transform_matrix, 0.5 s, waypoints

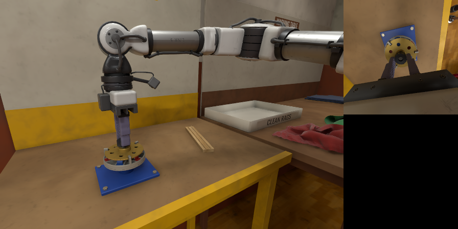R 539 442 100, 0 0 -100, -93 -38 0, 31. Base. Camera 137 385 265, 95 -16 -26, -17 -99 0
matrix: 0.377 -0.926 0.002 0.539 -0.926 -0.377 -0.003 0.442 0.004 -0.001 -1.000 0.100; gripper: 0.031
base: 0.000 0.000 0.000

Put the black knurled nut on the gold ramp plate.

matrix: -0.639 -0.769 0.007 0.537 -0.769 0.639 0.001 0.441 -0.006 -0.005 -1.000 0.097; gripper: 0.027
